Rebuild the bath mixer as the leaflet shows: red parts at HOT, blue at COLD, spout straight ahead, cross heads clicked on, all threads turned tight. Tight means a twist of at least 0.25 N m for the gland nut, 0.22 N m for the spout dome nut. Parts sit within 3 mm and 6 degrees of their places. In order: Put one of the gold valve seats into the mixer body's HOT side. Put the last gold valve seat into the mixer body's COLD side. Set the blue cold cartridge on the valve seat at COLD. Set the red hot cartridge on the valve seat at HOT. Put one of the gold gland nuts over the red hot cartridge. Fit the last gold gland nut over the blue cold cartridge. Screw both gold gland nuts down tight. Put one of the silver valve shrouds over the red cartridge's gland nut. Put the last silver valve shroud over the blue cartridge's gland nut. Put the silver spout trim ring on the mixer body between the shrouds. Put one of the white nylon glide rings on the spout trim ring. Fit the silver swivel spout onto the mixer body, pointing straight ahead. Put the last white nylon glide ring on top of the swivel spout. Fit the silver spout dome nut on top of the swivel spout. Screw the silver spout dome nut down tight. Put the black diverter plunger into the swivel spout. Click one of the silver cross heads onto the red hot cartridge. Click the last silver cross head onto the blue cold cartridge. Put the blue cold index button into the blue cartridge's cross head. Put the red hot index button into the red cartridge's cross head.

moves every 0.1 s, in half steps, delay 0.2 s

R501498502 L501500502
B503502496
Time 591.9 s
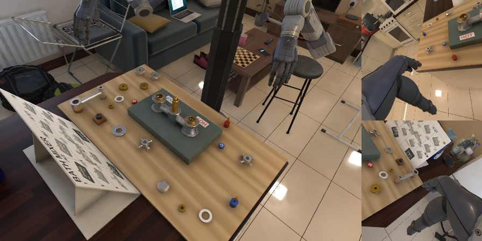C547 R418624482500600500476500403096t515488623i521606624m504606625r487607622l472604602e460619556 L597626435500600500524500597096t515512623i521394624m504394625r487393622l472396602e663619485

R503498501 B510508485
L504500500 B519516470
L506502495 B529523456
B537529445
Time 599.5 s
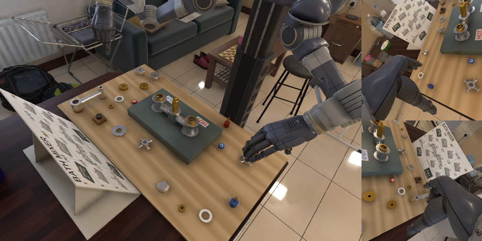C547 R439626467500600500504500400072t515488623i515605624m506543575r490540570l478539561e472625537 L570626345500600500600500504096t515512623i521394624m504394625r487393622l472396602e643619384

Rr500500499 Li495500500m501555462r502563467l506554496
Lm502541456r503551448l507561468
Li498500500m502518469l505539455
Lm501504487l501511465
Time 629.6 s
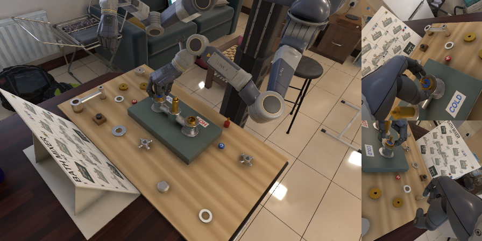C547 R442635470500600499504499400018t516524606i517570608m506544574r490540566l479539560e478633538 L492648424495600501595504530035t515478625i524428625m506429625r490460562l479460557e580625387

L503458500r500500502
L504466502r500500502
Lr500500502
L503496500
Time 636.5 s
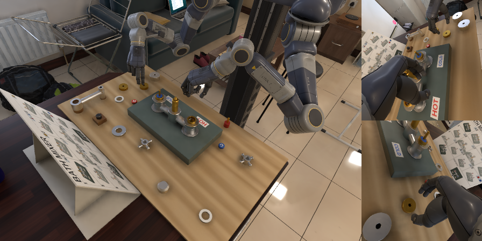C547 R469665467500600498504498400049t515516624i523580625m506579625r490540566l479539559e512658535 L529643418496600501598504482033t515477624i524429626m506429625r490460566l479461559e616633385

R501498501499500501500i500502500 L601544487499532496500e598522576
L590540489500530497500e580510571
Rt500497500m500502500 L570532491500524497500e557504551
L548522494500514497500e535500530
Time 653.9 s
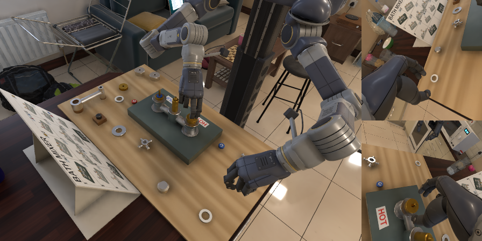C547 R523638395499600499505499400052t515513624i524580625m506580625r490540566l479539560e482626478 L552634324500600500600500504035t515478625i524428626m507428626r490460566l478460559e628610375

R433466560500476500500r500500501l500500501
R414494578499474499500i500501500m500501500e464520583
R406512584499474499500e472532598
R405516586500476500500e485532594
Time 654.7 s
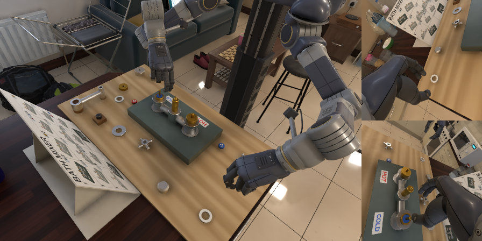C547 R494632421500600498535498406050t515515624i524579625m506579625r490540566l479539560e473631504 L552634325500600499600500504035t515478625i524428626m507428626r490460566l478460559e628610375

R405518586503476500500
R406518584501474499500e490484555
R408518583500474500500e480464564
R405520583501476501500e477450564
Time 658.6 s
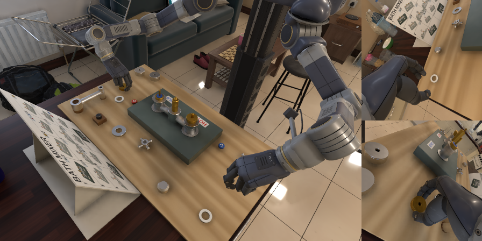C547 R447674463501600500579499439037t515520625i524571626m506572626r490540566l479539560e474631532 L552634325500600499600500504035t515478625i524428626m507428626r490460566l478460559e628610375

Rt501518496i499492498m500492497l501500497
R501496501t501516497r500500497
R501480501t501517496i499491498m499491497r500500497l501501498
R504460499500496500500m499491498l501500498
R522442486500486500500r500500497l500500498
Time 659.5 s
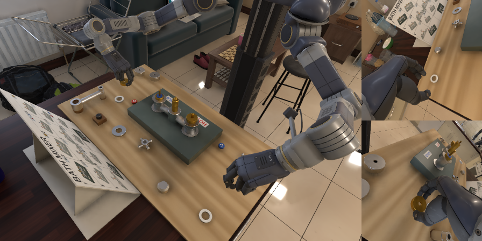C547 R451663460501600500585499447034t515522624i524571625m506572625r490540560l479540554e471627529 L552634325500600499600500504035t515478625i524428626m507428626r490460566l478460559e628610375

R578438438499468499500e475450439
R578438438499468499500r499501499l500501499e478444431
R578438438499468499500e483440424
R576438437500468500500e493448412
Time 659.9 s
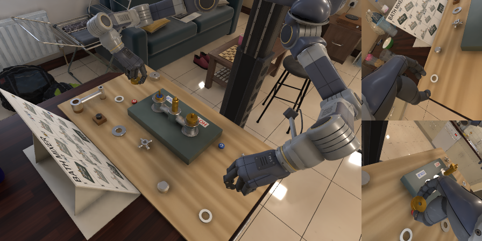C547 R467649445501600500596499470034t515522624i524571625m506572625r491541557l479541552e464616519 L552634325500600499600500504035t515478625i524428626m507428626r490460566l478460559e628610375

R576442437500466500500r500502499e502442409
R572456443499466499500e509444411
R561476451499470499500
R535504474500478500500
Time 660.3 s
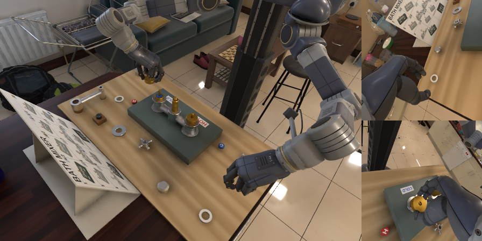C547 R484636431501600501600499496034t515522624i524571625m506572625r490542556l478542551e462603501 L552634325500600499600500504035t515478625i524428626m507428626r490460566l478460559e629610375

R512524495500488500500
R498520504
R497506505
hold
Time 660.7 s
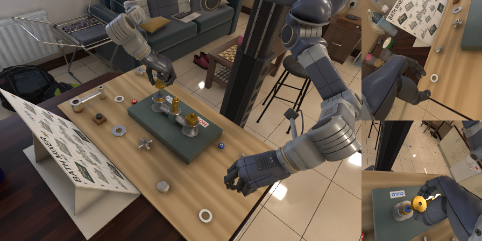C547 R492636424501600501599499513034t515522624i524571625m506572625r490543556l478542551e465600490 L552635324500600500600500504035t515478625i524428626m507428626r490460566l478460559e629610375

hold
R500504503497500500500
R497510503494500500500
R497514505
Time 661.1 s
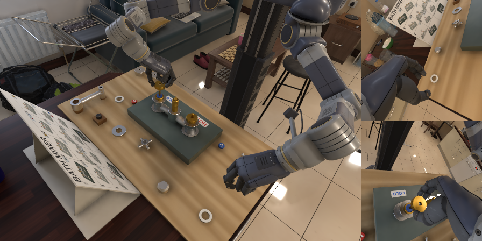C547 R492637424501600501599499513034t515522624i524571625m506572625r490543556l478542551e465601490 L552634325500600499600500504035t515478625i524428626m507428626r490460566l478460559e629610375

R498516504
R500520503
R501524501
R503528503e501508499
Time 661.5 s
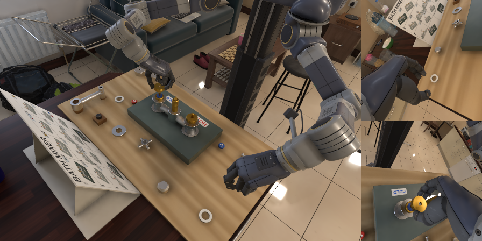C547 R491640424502600499599499513034t515522624i524571625m506572625r490543556l478542551e465603492 L552634325500600500600500504035t515478625i524428626m507428626r490460566l478460559e629610375

R501532504e501508499
R498526504
R500518503
R500510503
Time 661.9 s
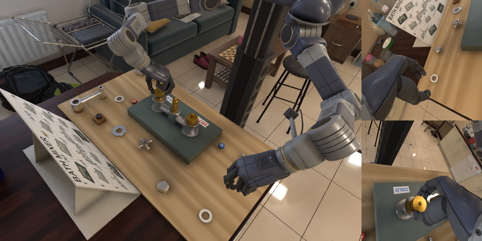C547 R492646424501600499599499513034t515522624i524571625m506572625r490543556l478542551e465605492 L552634324500600500600500504035t515478625i524428626m507428626r490460566l478460559e629610375

hold
hold
L492498521500490500500t500508500i500493500m500493500
L484498542500480500500
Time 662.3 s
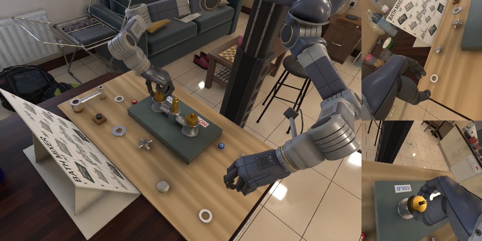C547 R492649424502600499599499513034t515522624i524571625m506572625r490543556l478542551e465607492 L552634325500600499600500504035t515478625i524428626m507428626r490460566l478460559e629610375

L475498565500470500500
L466500585500462500500
L459500598499456501500e518520514
L456498604499452501500
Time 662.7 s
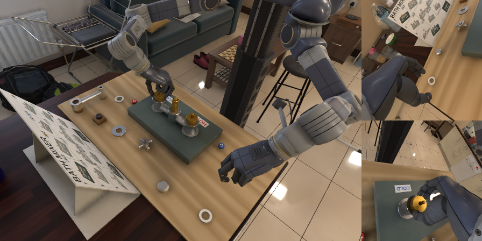C547 R492649424502600499599499513034t515522624i524571625m506572625r490543556l478542551e465607492 L549634332500600500598500518049t515485625i524422626m507422626r490460566l478460559e632614377

L456498607501450501500
L455500608501448501500
L453500607501448501500
L453500607501450501500e413486476
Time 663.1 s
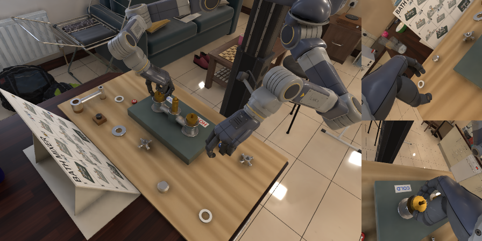C547 R492649424502600499599499513034t515522624i524571625m506572625r490543556l478542551e465607492 L540635354499600498586501551050t515486625i524421626m507421626r490460566l478460559e633617379

L455500605500450500500e391480477
L456500604500448500500e370480487
L459502596501450501500e368466497
L467504580500454500500e385452501
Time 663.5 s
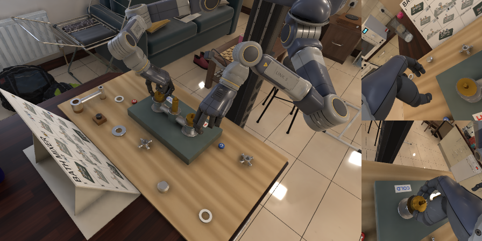C547 R492649424502600499599499513034t515522624i524571625m506572625r490543556l478542551e465607492 L530635377499600498561502579050t515486625i524421626m507421626r490460566l478460559e615615375

L479510554500468500500e425460503
L489516529500484500500e464474502
Rt501515497m501490497 L497512511e489486499
hold
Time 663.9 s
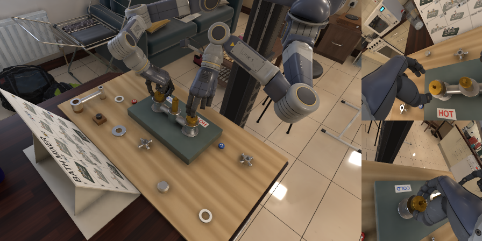C547 R491649424502600499599498513034t515522624i524571625m506572625r490543556l478542551e465607492 L523636394499600497532503595050t515486625i524421626m507421626r490460566l478460559e592607375

L501500501503500500500
hold
L501502501
L503516500e506490497
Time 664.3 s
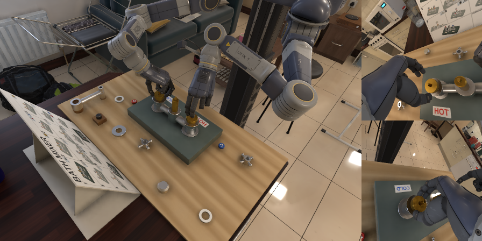C547 R492649424502600499599499513034t515522624i524571625m507572625r490543556l478542551e465607492 L523638396499600498530502595050t515486625i524421626m507421626r490460566l478460559e590606375

L504530499501500499500e515486492
L501538499e512482492
L500542500e509488495
L501534501e506496497
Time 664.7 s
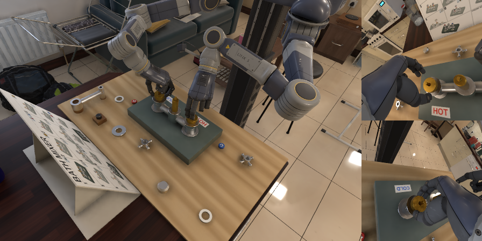C547 R492649424502600499599499513034t515522624i524571625m507572625r490543556l478542551e465607492 L523641395500600499530502595050t515486625i524421626m507421626r490460566l478460559e592604374

L501522501
hold
hold
hold
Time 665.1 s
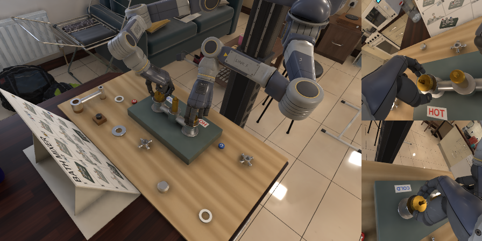C547 R492649424502600499599499513034t515522624i524571625m507572625r490543556l478542551e465607492 L523649395500600499530501595050t515486625i524421626m507421626r490460566l478460559e593603374

hold
hold
L501500501
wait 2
L501500501
hold
Lt500494500i500505500m500505500
Rt502514498i499492499m500491497 L501498501500502500500t500493500m500506500
R500500503500502500500t502513498i499493499m500492497 Lt500493500i500506500m500506500
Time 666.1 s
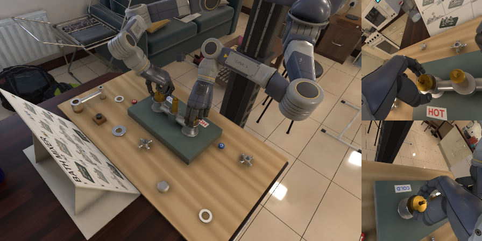C547 R492649424502600499599499513034t515522624i524571625m507572625r490543556l478542551e465607492 L523649395500600499530501595050t515486625i524421626m507421626r490460566l478460559e593603374

R500500503500504500500t501512498 L501500501500504500500t500495500i500506500m500506500
R500500503500504500500 Lt500495500i500503500m500506500
Rt501511498 L500498503500502500500t500496499m500502499
R500500503500508500500t502511498 L501498504500508500500t500492498i499504499m500503498r500500498l501500499
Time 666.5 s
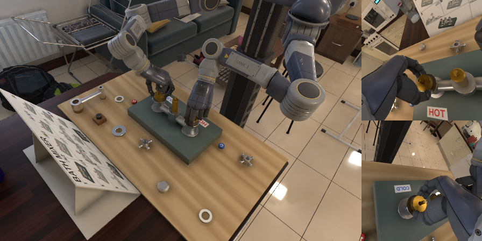C547 R492649424502600499599499511035t515522624i524571625m507572625r490543556l478542551e465607493 L523649395500600499532501595037t515479625i524427626m507428626r490460566l478460559e594603373

R500500503500530500500i499494499 L501500504500530500500t501488497i499506498m500505497r500500497l501500497
R501500501500556500500m499493498e489514550 L500500503500554500500e562486488
R500500503500582500500 L500498503500580500500t500490498r500500497
R500502503500598500500 L501498504500598500500r500500497l500500498e608480492
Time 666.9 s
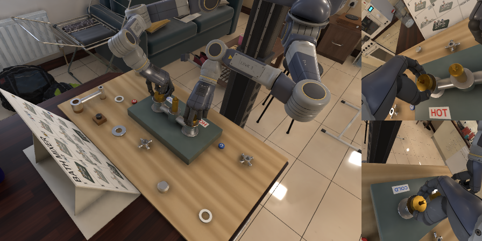C547 R492649424501600499600499495035t515522624i524571625m507572625r490543556l478542551e465608496 L523650395500600499547501588035t516478624i524427625m506428625r490460564l479460557e597603373

R501500501500598500500 L501498504501598501500l500500498
R501500501499592499500e499508571 L501498504501590501500m500506499r500500497l500499498e575466503
R501500501499586499500 L501498504501584501500
R500500503497578500500 L501498504501578501500r500499497l500499498
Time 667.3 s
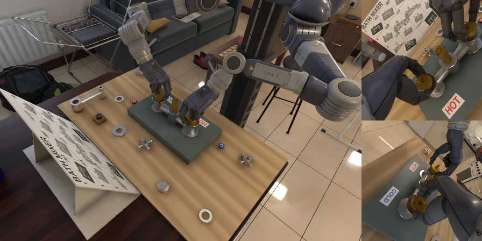C547 R492649424500600499574500433035t515522624i524571626m506572625r490543556l478542551e463613513 L523650395500600499592500538035t515477624i524427625m506427625r490460561l479460555e617599371

R501500501499574501500e504510526 L501498504501576501500
R501500501500576500500 L500498503500576500500
R501502501500578500500 L501498504500578500500t502491498m500507498r500499498l500499498e477526499
R501502501500580500500 L501498504500582500500e465524497
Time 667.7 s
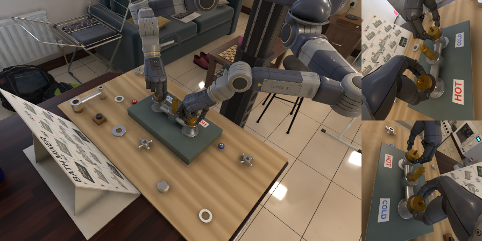C547 R492649424499600499524499403035t516522624i524571626m506571625r490543556l478542551e464613523 L523650395499600499598500480035t514477624i524427625m506427625r490459558l478459553e625594371

R500500500500588500500 L501500504500590500500
R500502500500598500500 L501500504500598500500r499498499e422520497
R500502500500604500500 L503498503501604499500
R499500501500606500500 L503498503500606497500e395494506
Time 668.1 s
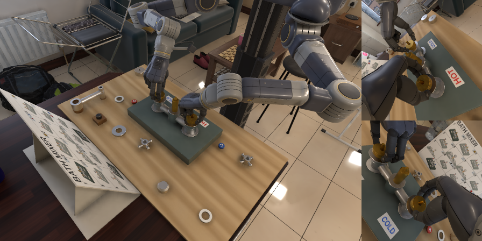C547 R492649424499600499461499408035t515521624i524571625m506571625r490543556l478542551e464615518 L523650395499600500567500425035t515479624i524428625m506428625r490458556l478458551e617600371

R499500501501594501500e528508397 L503498503500592500500
R501502501501576501500e520486418 L503498503500574500500
R501500501501546501500 L503498503499546499500
R500500503503518500500e504486478
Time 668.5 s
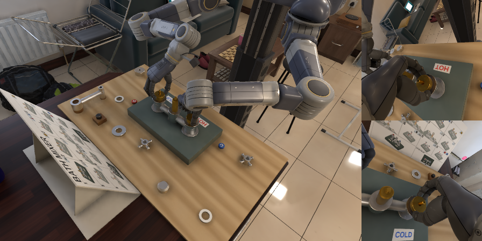C547 R491649423499600499410499457035t515520625i524570625m506570625r490543556l478542551e468617496 L523650395499600501501501400036t515479624i524428625m506429625r490457556l478458551e597600372

Lt501487498i500503500m500503499
L504498502497500500500
hold
Rt501511498i499497499m501497499 Lt501490498
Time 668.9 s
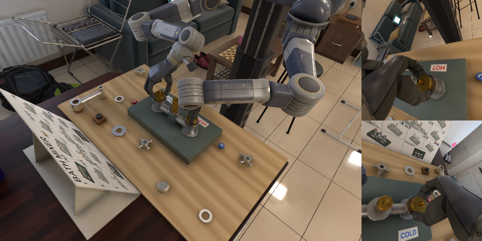C547 R491649423499600500405499470035t515520625i524570625m506570625r490543556l478542551e469615490 L523650395500600501487501401036t515479624i524429625m506429625r490457556l478458551e591599373

Rt501504500i500499500m500499500 Lt500496500i500501500m500501500
R500500503500496500500t500499500i500501500m500501500e494486503 L503498503499494499500t500501500i500499500m500499500
R501500501500476500500t500498500i500502500m499502500e479470524 L503498503499474499500t500502500i500498500m500498500
R501500501500450500500t500497500i500503500m500503500 L503500500499448501500t501502500i500496500m500497500
R501500504500424500500t500497500i500504500m500504500 L503500500499422501500t501502500m500497500e579514489
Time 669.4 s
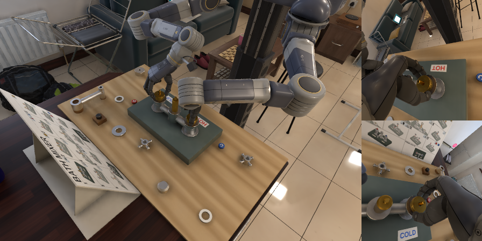C547 R491649423499600500406499467037t515518625i524571625m506571625r490543556l478542551e468613490 L523649395500600501490501400038t514482625i524428625m506428625r490457556l478458551e591599373

R504500504500402500500 L501498501499404501500e594506491
R503498503500398500500i500503500r500499502l500499501 L503498503500400500500i500498500m500498500r500502504l500502504
R503496503497402500500t500501500i500502500m500501500r500498504 L501498501501402501500m500498500l500501503e586490500
R501498501499408499500m500501500r500497505l501498505 L501498501500408503500r500502507l501502506
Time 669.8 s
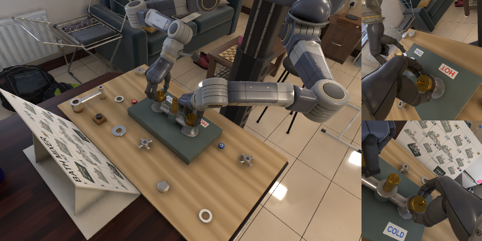C547 R492649424499600501442500419045t515515625i524575625m506575625r490543556l478542551e463609506 L523649395500600500549500413044t515483624i524425625m506425625r490457556l478458551e607601371

R500498500499416499500i500501500r500499506l500500504 L501498501499418501500r500500504l501500503e551446500
R500498500497424497500r500499504l500499503 L501500501500424500500r500500502l500500503
R499498501497428497500r500500504l500500502 L501500501500428500500r500500502l500500502e511428501
R500496500497432500500r500500502 L501498501501432501500e494426503
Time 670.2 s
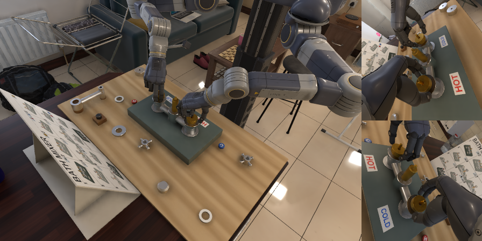C547 R492649424499600500505500400045t515516625i524576625m506576625r490540562l478540556e461606522 L523649395500600499592500462045t515484624i524423625m506423625r490459562l478460557e622594371

R501496501497436500500r500500502l501500502 L503498503501436501500r500500502
R503498503499434499500 L503500503500434500500r500500502l501500501
R501500501500428500500r500500501l500500502 L500500503500428500500
R500500500500422500500 L500498500499422501500
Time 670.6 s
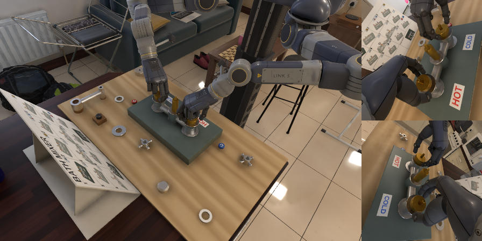C547 R491649424500600499553499415045t515516625i524577625m506576625r490540565l479540558e462607521 L523649395500600500599500511046t515484624i524423625m506423625r490459564l478460558e622580371

R500500500500414500500l500499501e504492424 L500498500499412501500l500501501e424518496
R501500501500402500500 L500498500500400500500
R501498501500404500500e509464406 L500498500500402500500e392516506
R501498501500420500500 L501498501500418500500
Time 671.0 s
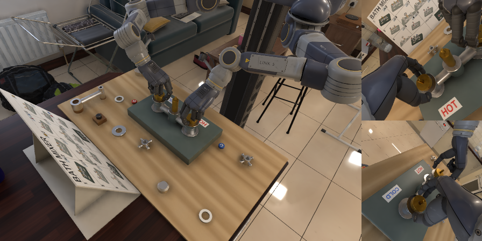C547 R491649424501600499592499462045t515516625i524577625m506576625r490540566l478539559e462608509 L523649395499600499574501567046t515484624i524423625m506423625r490459566l479461559e611582370

R501498501499446501500 L503498503499446499500
R503498503499476501500 L504498504499474499500
R503498503
R501500501501500501500 L501500501
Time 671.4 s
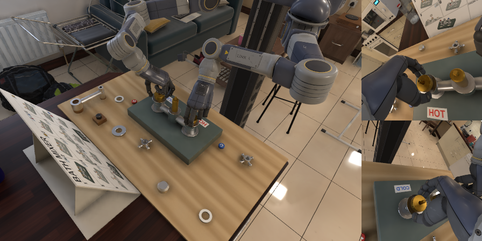C547 R491649424502600499599498513045t515516625i524577625m506576625r490540566l479539560e464603493 L523649395499600499531501595046t515484624i524423625m506423625r490459566l478461560e593586372

hold
hold
hold
R501498501500502500500t500505499i500496500m500496500 L503498503500502500500t500495500i500504500m500504500
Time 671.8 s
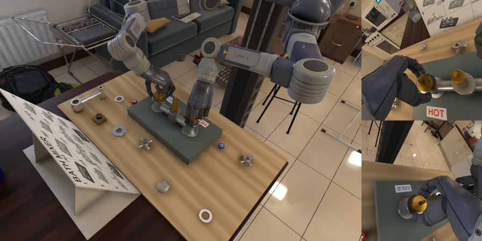C547 R491649424502600500599498513045t515516625i524577625m506576625r490540566l479539560e465603492 L523649395499600499530501595046t515484624i524423625m506423625r490459566l478461560e592586373

Rt500506499i500495500 L503498503500504500500i500505500m500505500
R503498503500504500500i500495500m500496500 Lt500495500i500505500m500505500
Rt500504500i499500500m500501500 L501500501500502500500t500496500i499500500m501500500
R500500503500504500500t500501500i500499500m500499500 L501500501500504500500t500499500i500499500m500499500
